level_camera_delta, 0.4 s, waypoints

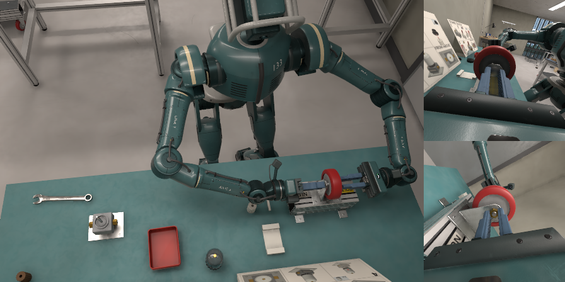R 368 1038 396, 99 -1 11, 2 -98 -22, 16. L 450 1038 407, -99 -2 -13, -13 2 99, 17. Base. Camera 1204, 2 88 47, 100 -2 0

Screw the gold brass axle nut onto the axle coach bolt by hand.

R503496502568498506497 L500500500500500500500
